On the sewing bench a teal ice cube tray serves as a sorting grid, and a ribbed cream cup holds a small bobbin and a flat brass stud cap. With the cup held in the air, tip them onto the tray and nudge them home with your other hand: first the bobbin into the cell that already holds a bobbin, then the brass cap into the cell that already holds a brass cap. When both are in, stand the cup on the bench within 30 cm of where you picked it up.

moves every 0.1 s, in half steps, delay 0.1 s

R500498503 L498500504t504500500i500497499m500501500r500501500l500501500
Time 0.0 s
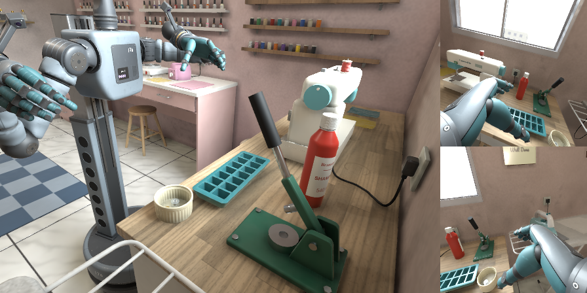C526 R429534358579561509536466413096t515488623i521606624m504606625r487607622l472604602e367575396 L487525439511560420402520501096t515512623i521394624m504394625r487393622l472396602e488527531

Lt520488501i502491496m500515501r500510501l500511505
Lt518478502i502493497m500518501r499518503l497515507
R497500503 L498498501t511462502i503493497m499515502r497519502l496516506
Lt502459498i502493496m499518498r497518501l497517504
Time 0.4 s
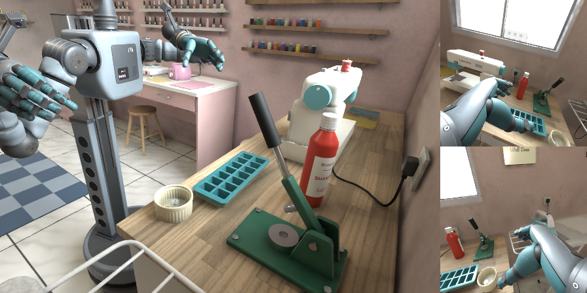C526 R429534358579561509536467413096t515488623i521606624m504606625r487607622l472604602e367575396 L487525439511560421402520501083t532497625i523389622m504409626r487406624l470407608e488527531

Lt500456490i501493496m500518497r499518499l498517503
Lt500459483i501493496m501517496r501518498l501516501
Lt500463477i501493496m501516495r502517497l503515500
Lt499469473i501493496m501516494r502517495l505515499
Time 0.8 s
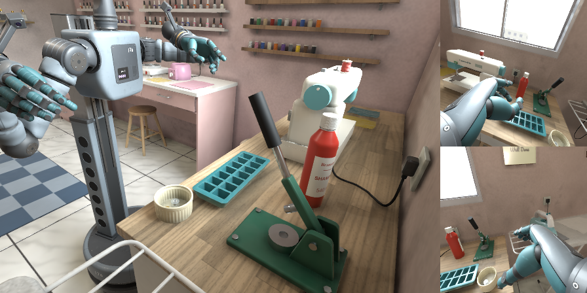C526 R428535358579561509536467413096t515488623i521606624m504606625r487607622l472604602e367576396 L487525439511560421402520501029t533450617i524385620m504427624r485426623l468426611e488527531

Lt499479477i500493496m501515493r502516494l505514497
Li500493495m501514491r502515493l506514496
Li500493496m500513491r502515492l506513495
Li501493495m500513490r502514491l505513494
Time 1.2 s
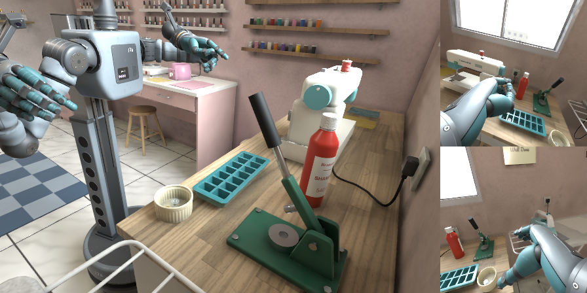C526 R428535358579561509536467413096t515488623i521606624m504606625r487607622l472604602e367576396 L487525439511560421402520501000t533417588i524378616m505449614r488449615l476446608e488527531

Lt503500499m500511489r502513490l504513493
Lt505500499i501494495m500510489r502512489l505512493
L498500504t505500499i501493494m500509488r502511488l507511492
L497500505t505500499i501492493m500508488r501510488l509510491
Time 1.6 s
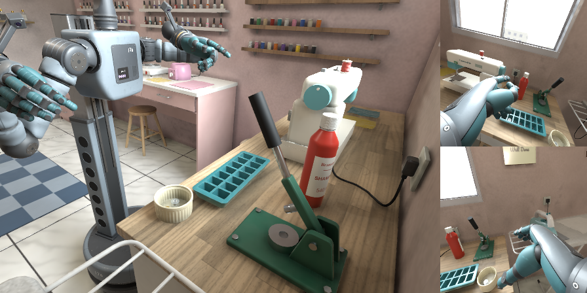C526 R428535358579561509536467413096t515488623i521606624m504606625r487607622l472604602e367576396 L487525439511560421402520501000t535417587i525371611m505461602r490464604l474460602e488527531

Lt504500498i501491491m501507487r501509487l508504494
L498498504t502500499i501492492m500505488r501506488l506502495
Lt494501501i500493492m500503490r501503491l504501495
Lt492500502m500500492r500501493l504501496
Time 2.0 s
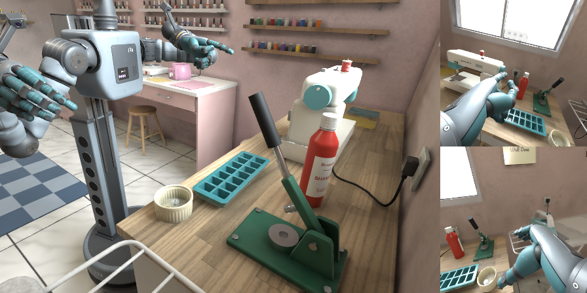C526 R428535358579561509536467413096t515488623i521606624m504606625r487607622l472604602e367576396 L487525439511560421402520501000t540417585i527360601m505471586r492476589l482470593e488527531

R500500503 Lm500499495r500500494l504501496
R508508503503502500500 Lm500498495r499500494l504501495
R517522504506504500500 Lm500498495r499499494
R531540505510506499500 Lm500497495r499499495l503500496
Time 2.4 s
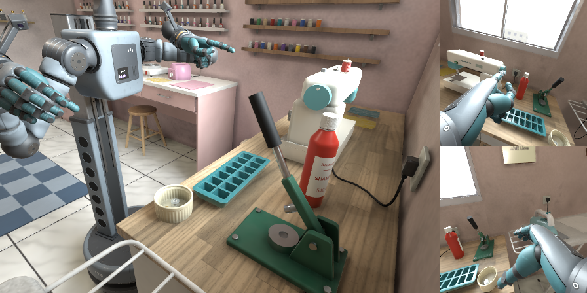C526 R430536358579561509535468412096t515488623i521606624m504606625r487607622l472604602e367576396 L487525439511560421402520501000t532417587i526356596m505470576r492476579l483472587e488527531

R543554507514508501500 Lm500497496r500498495l503500496
R555568508517510501500 Lm500497496r500498495l503500495
R562578507520512501500 Lm500497496r500498495l503500495
R563580509521512500500 Lm500497496r499498495l502500495
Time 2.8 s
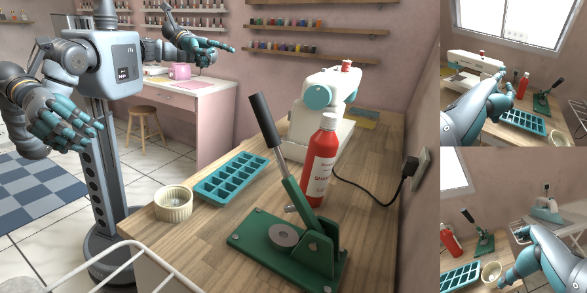C526 R441550359579561511529479407096t515488623i521606624m504606625r487607622l472604602e370581404 L487525439511560421402520501000t532417587i526356596m505466570r492473572l483473582e488527531

R563580509521512500500 Lm500497496r499498496l502500495
R562580507520512501500 Lm500496496r499497496l501500495
R559580507517512501500 Lm500496497r499497496l501500495
R550572509511508501500e525514534 Lr499497496l501500495
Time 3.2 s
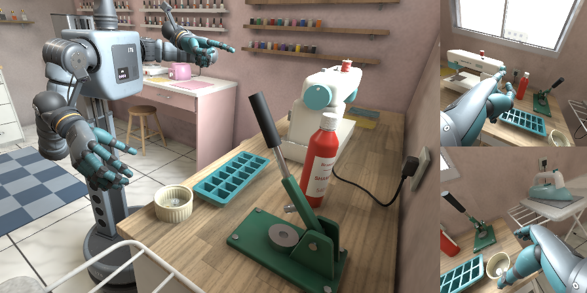C526 R455568360580559514520495402096t515488623i521606624m504606625r487607622l472604602e377587413 L487525439511560421402520501000t532417587i526356596m505462565r491470566l483473577e488527531

R539560508507504502500e503504519 Lr499497496l501499495
R525544505e495500507 Lr500497497l501499496
R514528504500502500500e493500501 Lr500496497l501499496
R505512503e495500497 Lr500496497l501499496
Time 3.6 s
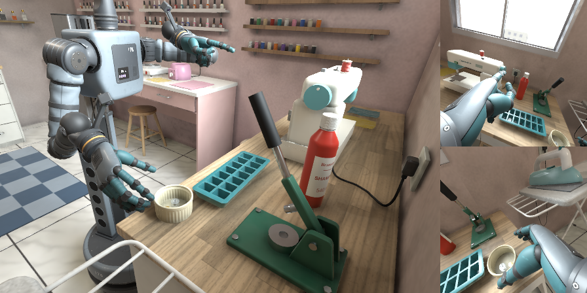C526 R464581362580559514518500402096t515488623i521606624m504606625r487607622l472604602e379589418 L487525439511560421402520501000t532417587i526356596m505460564r491466561l482472571e488527531

R500502503500500500500 Ll501499496
R498498501 Ll501498496
Ll500498496
Ll500498496
Ll500498496
Ll500498496
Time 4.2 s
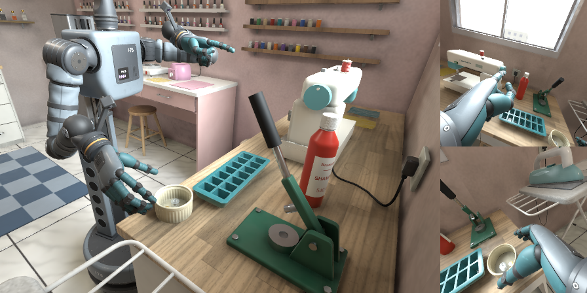C526 R464581362580559514517500401096t515488623i521606624m504606625r487607622l472604602e378589418 L487525439511560421402520501000t532417587i526356596m505460564r491463559l482469562e488527531

Ll500498496
Ll500498497
Ll500498497
R497498503 Ll499497497
hold
Ll499497497
Ll499497498
Ll500498498
hold
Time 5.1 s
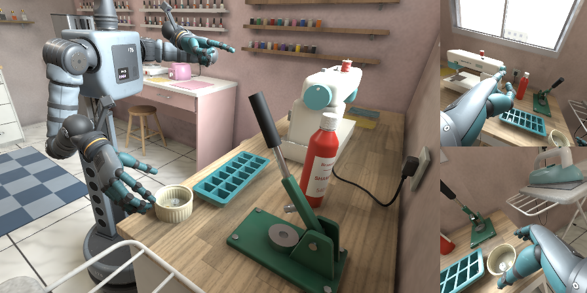C526 R464581362580559514517500401096t515488623i521606624m504606625r487607622l472604602e378589418 L487525439511560421402520501000t532417587i526356596m505460564r491463559l479462555e488527531

R503502503
R507508505
R515516505e505500503
R524526509e500498497
R529530509e503500497
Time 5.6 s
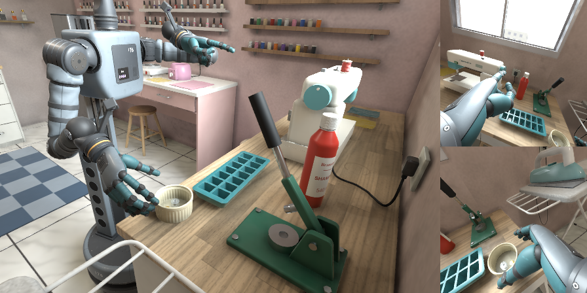C526 R466583362580559514517500401096t515488623i521606624m504606625r487607622l472604602e378589419 L487525439511560421402520501000t532417587i526356596m505460564r491463559l479462554e488527531

R528530508
R527524506e514502501
R525520507e506500492
R518514505e504498489
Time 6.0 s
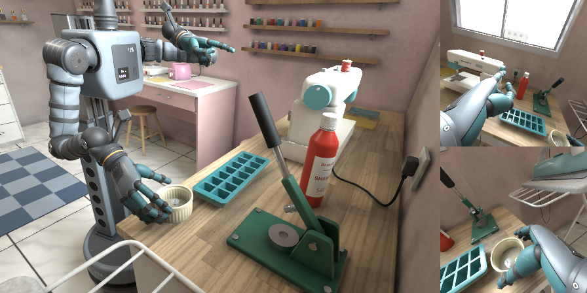C526 R472590364580559514517500402096t515488623i521606624m504606625r487607622l472604602e380589419 L487525439511560421402520501000t532417587i526356596m505460564r491463559l479462554e488527531

R511508504
R504504502
hold
hold
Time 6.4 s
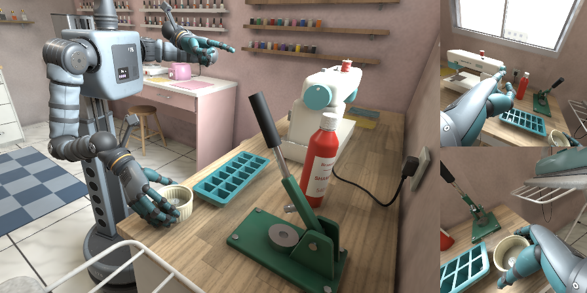C526 R476592364580559514517500402096t515488623i521606624m504606625r487607622l472604602e380589418 L487525439511560421402520501000t532417587i526356596m505460564r491463559l479462554e488527531

hold
Rt500506501i500494501m500494500r500494500l500496502
Rt500511501i500489501m500488500r500488500l500491504
Rt500511501i500488501m500488500r500488500l500492504
Rt500504500i500499500m500488500r500488500
Rt500511502i500495501m500499500r500496500l500496502
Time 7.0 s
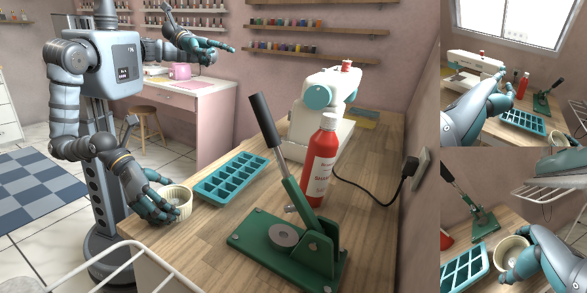C526 R476593364580559514517500401087t515495624i521597625m504597625r488596622l472597606e380589418 L487525439511560421402520501000t532417587i526356596m505460564r491463559l479462554e488527531

Rt501529501i500486502m500495500r500497500
Rt502547497i499477501m500491500r500496500
Rt502549495i499474501m500487500r500494500
Rt502548494i499472500m500485499r500493501
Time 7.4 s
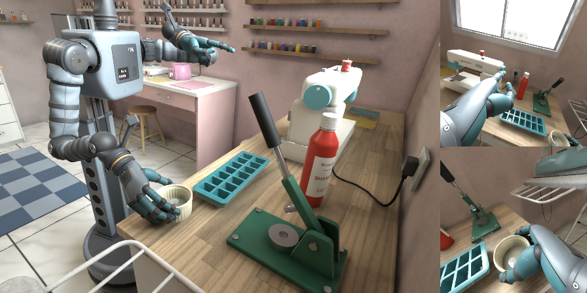C526 R476593364580559514517500401083t515499624i521597625m504597625r487594621l472593608e380589418 L487525439511560421402520501000t532417587i526356596m505460564r491463559l479462554e488527531

Rr501492501
Rm501485499
Rr501493500
hold
R500492503
R498484501498500504500
R498472501497498508500
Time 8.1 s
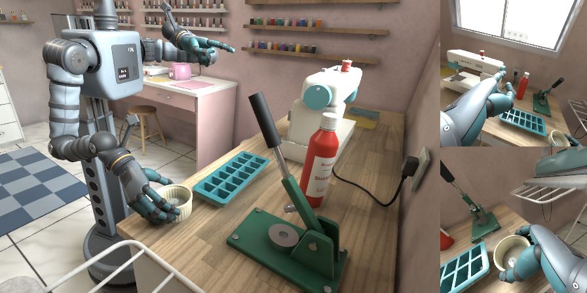C526 R476593364579559514517500401083t515499624i521597625m504597625r487594621l472593608e380589418 L487525439511560421402520501000t532417587i526356596m505460564r491463559l479462554e488527531

R500464503495494512500
R504460505493488514500
R505462506492482515500
R507466508489478518500
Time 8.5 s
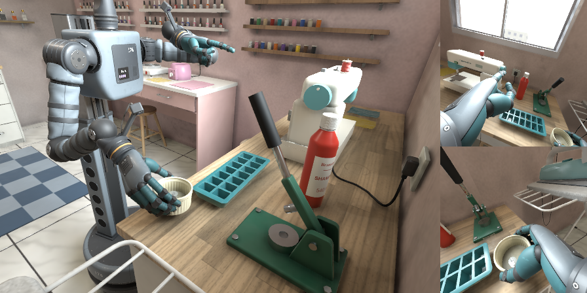C526 R476586365573566515522498402083t515499624i521597625m504597625r487594621l472593608e383587411 L487525439511560421402520501000t532417587i526356596m505460564r491463559l479462554e488527531

R509472511489478518500
R515476514489476518500
R517478517489476518500
R520478520486476517500
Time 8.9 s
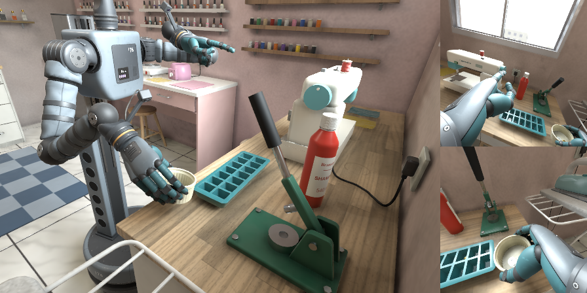C526 R478580367560577521539494408083t515499624i521597625m504597625r487594621l472593608e386582399 L487525439511560421402520501000t532417587i526356596m505460564r491463559l479462554e488527531

R521478524485476516500
R525480529486476515500
R528480529485476513500
R530480532485476513500
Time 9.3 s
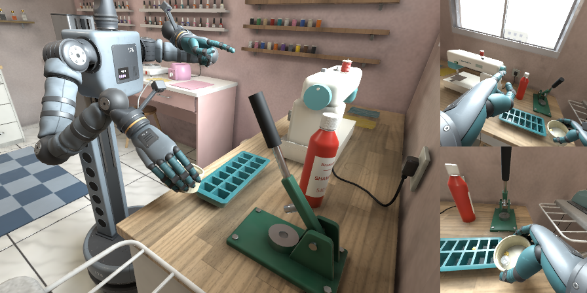C526 R483576372545586522556491418083t515499624i521597625m504597625r487594622l472593608e392577391 L487525439511560421402520501000t532417587i526356596m505460564r491463559l479462554e488527531

R530482535485476513500t500546494
R532480536481476511500
R533482535481476511500
R534484536482476510500 L501498502498502501500
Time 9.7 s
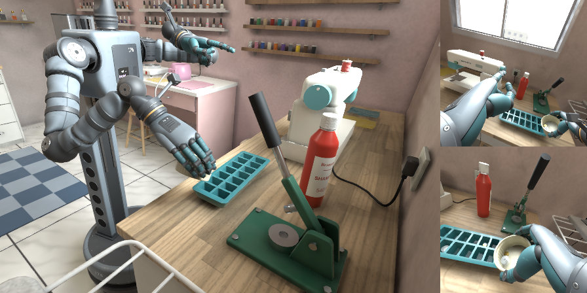C526 R489573378532593518572488431083t515499624i521597625m504597625r487594622l472593608e402571387 L487525439511560421402520501000t532417587i526356596m505460564r491463559l479462554e488527531

R535484541481476509500 L508496501498504504500
R535486541480476507500 L516494500499510508500
R535486541481476506500 L524492497498516513500
R535488541481476506500 L533496495497518518500
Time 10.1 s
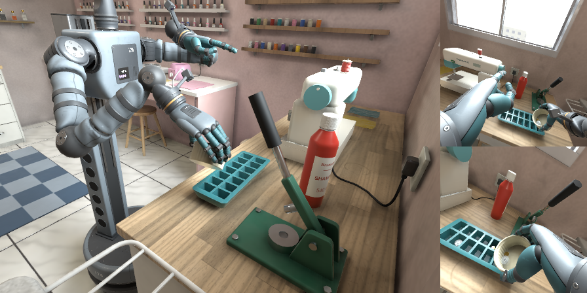C526 R497570386522597509584485448083t515499624i521597625m504597625r487594622l472593608e412567386 L489524438506560420402516505000t532417587i526356596m505460564r491463559l479462554e487528534

R535490541480476507500 L539498496497522521500
R534492539480476504500 L539504496496526522500
R533494538479476503500 L536514498496526522500
R532496536479476503500 L531526499496524522500
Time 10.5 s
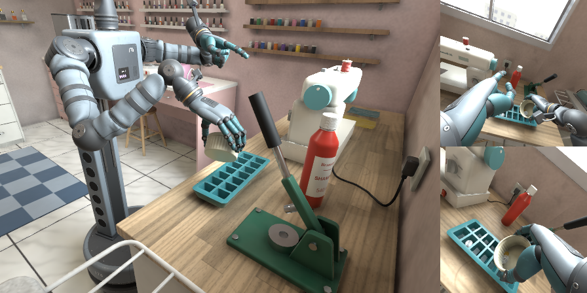C526 R505569394517599497593483467083t515499624i521597625m504597625r487594622l472593608e421563388 L496524437482557420402501522000t532417587i526356596m505460564r491463559l479462554e486531540

R532496536480476501500 L524534500496524522500
R529498536480476501500 L517546504496526522500
R526500533479476500500 L511556506496526522500
R523502530479476497500 L505566509496524522500
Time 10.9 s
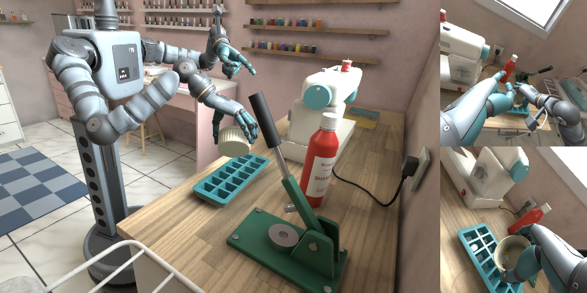C526 R512568401516598486597482485083t515499624i521597625m504597625r487594622l472593608e428560391 L501530437460550423409487539000t532417587i526356596m505460564r491463559l479462554e484537542

R521504527479476497500 L498576510497524521500
R520506525480476496500 L492586512497526521500
R517508522480476496500 L488592516498526523500
R513514518480476496500 L486594515497524521500
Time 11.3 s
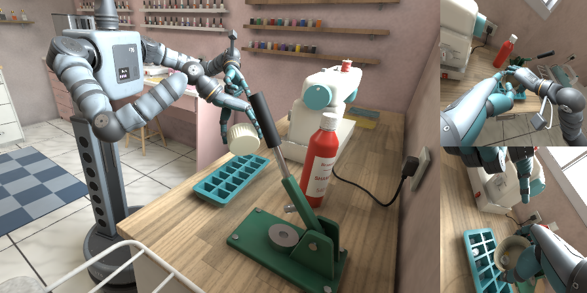C526 R519570407522594472597480510083t515499624i521597625m504597625r487594622l472593608e431559392 L501548440436538433423472558000t532417587i526356596m505460564r491463559l479462554e481547541

R509518516479476494500 L485592510497522518500
R505520512481478493500 L489580499499518514500
R504518507485480492500 L497562487499514511500
R501516504490486495500 L503542476500510506500
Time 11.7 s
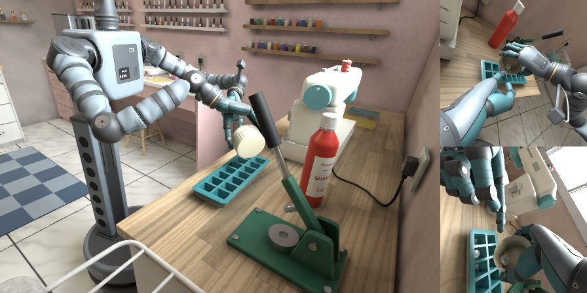C526 R522573411531587463593479530083t515499624i521597625m504597625r487594622l472593608e429560392 L499568442421525444439463570000t532417587i526356596m505460564r491463559l479462554e478557536

R500512503493490498500 L509526468500504503500
R498504504496494498500 L511512470
R497500503 L507504481
L502502490
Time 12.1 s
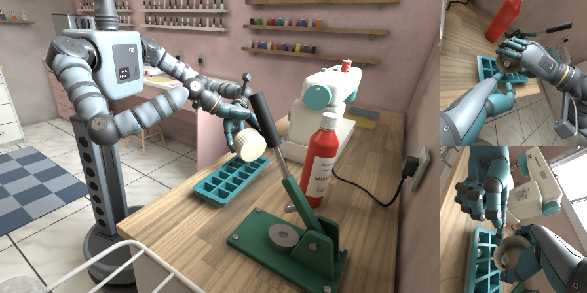C526 R523576411537584461590479539082t515499624i521597625m504597625r487594622l472593608e428561391 L501574436417522448444461573000t532417587i526356596m505460564r491463559l479462554e479558526

hold
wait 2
L498498501
hold
hold
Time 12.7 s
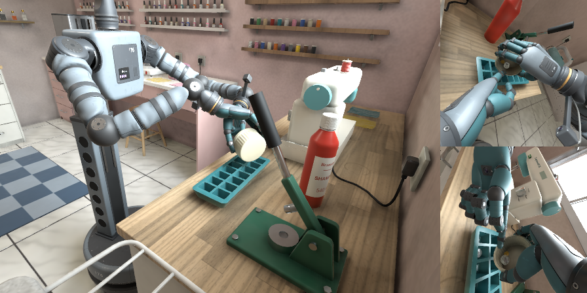C526 R523576411537584461590479539082t515499624i521597625m504597625r487594622l472593608e427561391 L501575434418522448443461573000t532417587i526356596m505460564r491463559l479462554e479558525

hold
hold
R498498501497500500500 L497498500
Rt502546494i500473500
R497498500500500500500 L497498500
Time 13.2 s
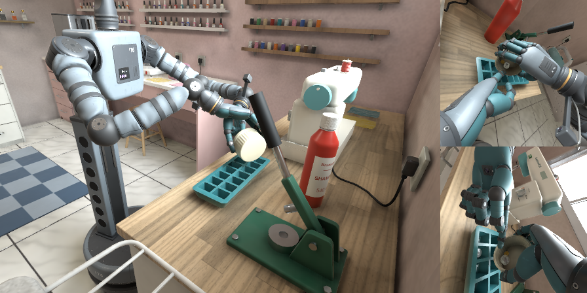C526 R523576411537584460590479539082t515499624i521597625m504597625r487594622l472593608e428561392 L502575434418522448443461573000t532417587i526356596m505460564r491463559l479462554e479558525

hold
hold
L497498500
R498502501 L500502494
R498506501 L502506487499500498500
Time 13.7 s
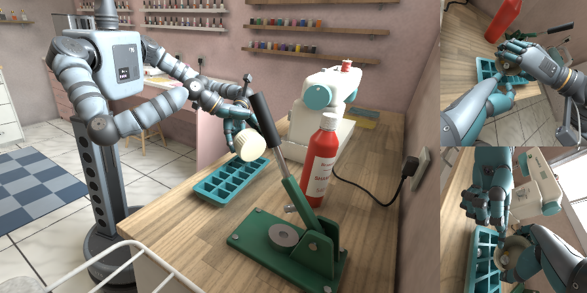C526 R523576411537584461590479539082t515499624i521597625m504597625r488594621l472593608e428561391 L502575434418522448443461573000t532417587i526356596m505460564r491463559l479462554e479558524

R496512501 L506510476496502498500
R496516501499500498500 L509510468
R497514500 L511508467
R497510500 L509506471
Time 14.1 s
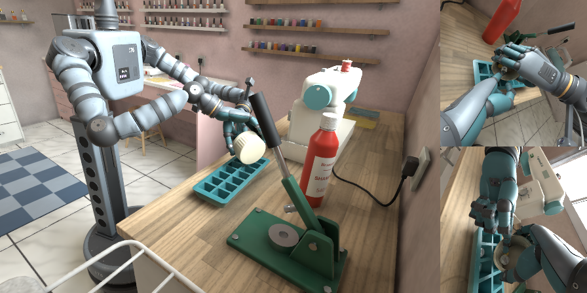C526 R523579411537584460589479539082t515499624i521597625m504597625r488594621l472593608e427563392 L504577429417522448444462574000t532417587i526356596m505460564r491463559l479462554e480558517

R498504501 L504504478
L501504486
L499506496
L497504500
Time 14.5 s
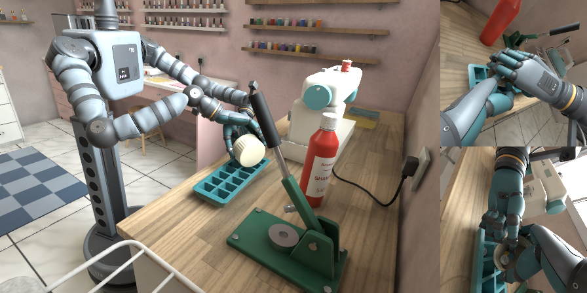C526 R523581411537584460590479539082t515499624i521597625m504597625r488594621l472593608e426563392 L506578423417522448444462574000t532417587i526356596m505460564r491463559l479462554e480555510

L495502504i500501501
L492502509i500501501
L489504515
L488504516i499501501
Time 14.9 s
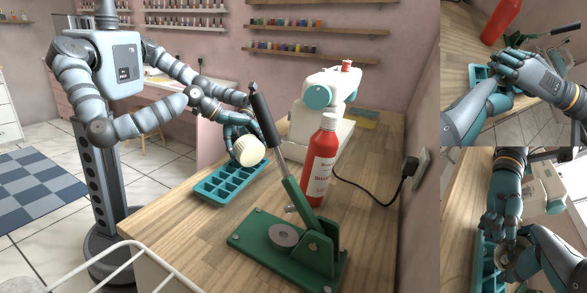C526 R523581411537584460590479539082t516499624i521597625m504597625r488594622l472593608e426563392 L505579424417522448444463574000t532417587i527357597m505460564r491463559l479462554e480556510

L489502518i497501501e500502518
L488500516i495501502e502500517
L491500514i493501501
L494498511i495500500
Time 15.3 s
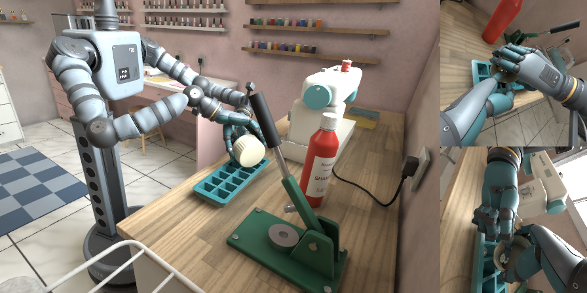C526 R523581411537584460590479539082t516499624i521597625m504597625r488594621l472593608e426563392 L504580427418522448443463574000t532417587i527357597m505460564r491463559l479462554e480558516

L495496507i501500499
Li504499499
hold
hold
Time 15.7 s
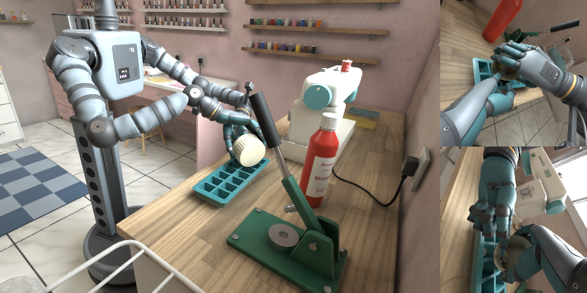C526 R523581411537584460589479539082t516499624i521597625m504597625r488594621l472593608e426563392 L503580428417522448444462574000t532417587i525357597m505460564r491463559l479462554e479558517

Li501500500
hold
hold
R498498501 L503496495
R498498501499498498500 L508496488
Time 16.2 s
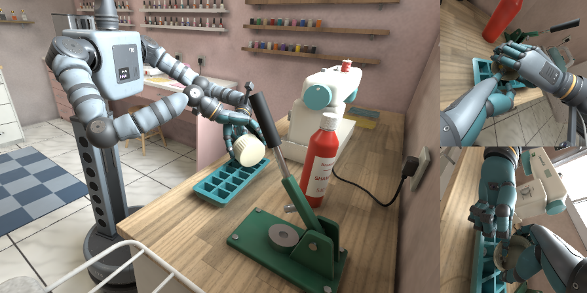C526 R523581411537584460590479539082t516499624i521597625m504597625r488594621l472593608e426563392 L503580428417522448444462574000t532417587i527357597m505460564r491463559l479462554e479558517

R500498500 L511498482
R498500501t500546495r500492501 L511502482
L505504488
L498506494
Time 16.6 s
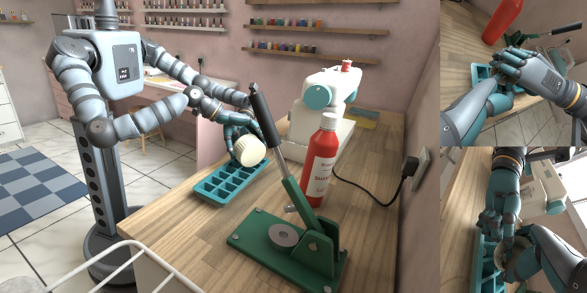C526 R523581411538583460589479540082t516499624i521597625m504597625r488594622l472593608e426563392 L506580425417522448444463574000t532417587i527357597m505460564r491463559l479462554e480555510

Rr500494500 L493504504
R498498501 L492502512
L490498519
L489496518
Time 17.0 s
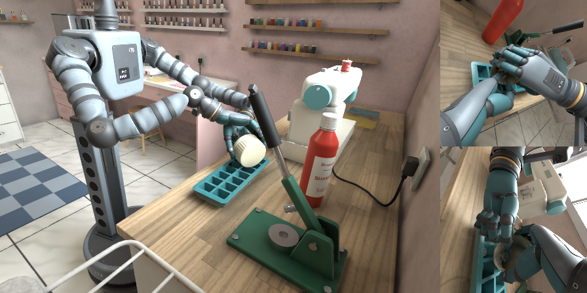C526 R523581411538584460589479540082t516499624i521596625m504597625r488594622l472593608e426563392 L506581425417522448444463574000t532417587i527357597m505460564r491463559l479462554e480556510

L492494512
L497490503
L503494492
L505498485
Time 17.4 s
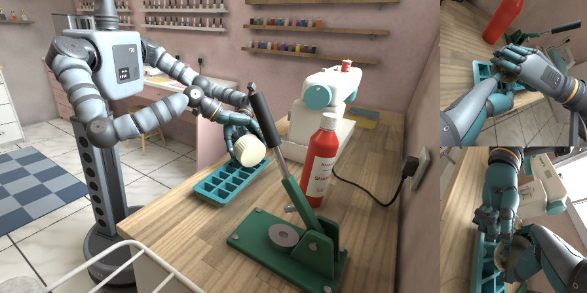C526 R523581411538583460589479540082t516499624i521596625m504597625r488594622l472593608e426563392 L505580426417522448444463574000t532417587i527357597m505460564r491463559l479462554e480557514

Rt499546495r500493500 L502502487
L498506494
L494504502
L491500511
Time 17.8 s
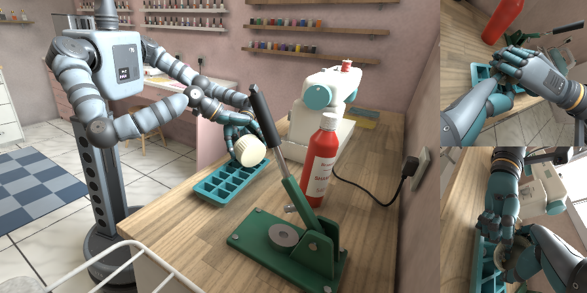C526 R523581411538583460589479540082t515499624i521596625m504597625r487594622l472593608e426563392 L506581424417522448444462574000t532417587i527357597m505460564r491463559l479462554e480555509

L489498518
L487498522i499500500
L487498522i498500500
L487498522
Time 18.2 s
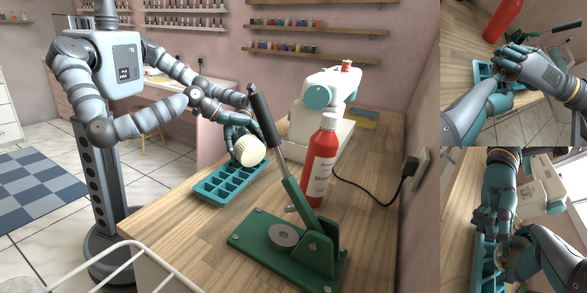C526 R523581411538583460589479540082t515499624i521596625m504597625r487594622l472593608e426563392 L504581427417522448444463574000t532417587i527357597m505460564r491463559l479462554e480557514

L487498522i497500500
L487496522
L488494523
L488492523i499501500
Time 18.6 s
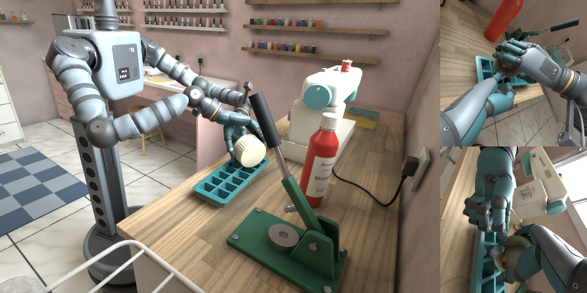C526 R523581411538583460589479540082t515499624i521596625m504597625r487594622l472593608e426563392 L502580432417522448444463574000t532417587i525356597m505460564r491463559l479462554e479559520

L490494519i501500500
L492496512i502500500
L492496507
hold
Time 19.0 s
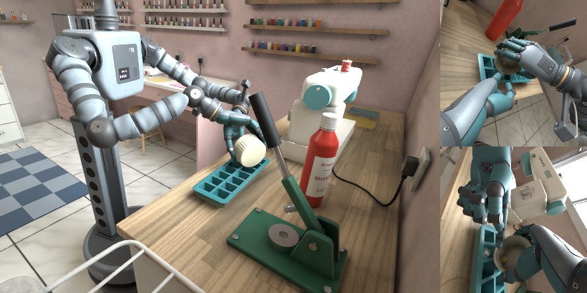C526 R523581411538583460589479540082t515499624i521596625m504597625r487594622l472593608e426563392 L501580435417522448444463574000t532417587i525357597m505460564r491463559l479462554e478560525

hold
Rt501546495r501493500
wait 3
R497492500500496500500 L495492497503496497500
R497488497501492502500 L491488489508492493500
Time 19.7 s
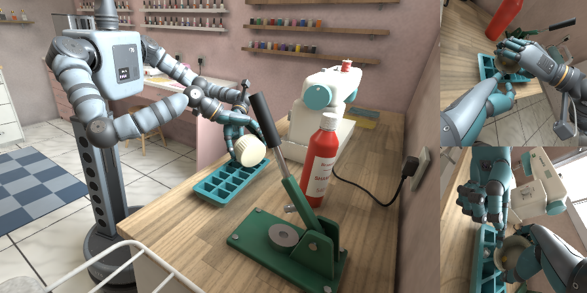C526 R523581411538584460589479541082t515499624i522596625m504597625r488594621l472593608e426563392 L500579435418522448443462573000t532417587i526357597m505460564r491463559l479462554e478560525

R497486487503488503500 L483484478515486490500e509482516
R497486476505484506500 L478482463519482486500e516472510
R497488463507478508500t502546495 L478486442520480483500
R496490450508474506500 L484492424519482486500
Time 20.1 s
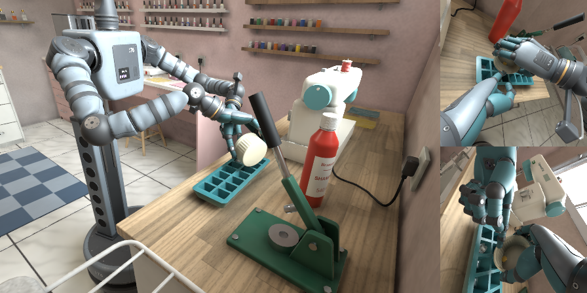C526 R523579409539586466586481548082t515499624i522596625m504597625r488594621l472593608e425560388 L498577430425534443434460564000t532417587i526357597m505460564r491463559l479462554e479557529

R494494441508474506500 L489498411515486490500
R493498437509474508500 L498506409509488492500
R494498436509474508500 L504512414
R494498439508474506500 L508512421502498499500
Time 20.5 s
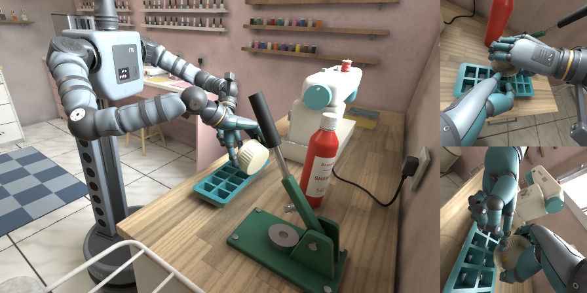C526 R523578394539590481574482564082t515499624i522596625m504596625r488594621l472593608e423553382 L497578408435547440424460551000t532417587i526357597m505460564r491463559l479462554e483552515

R494498450507476505500 L510512433
R496498461505480503500 L511510445
R496496474503486503500 L510510462
R497496487501490502500 L509508476e486480451
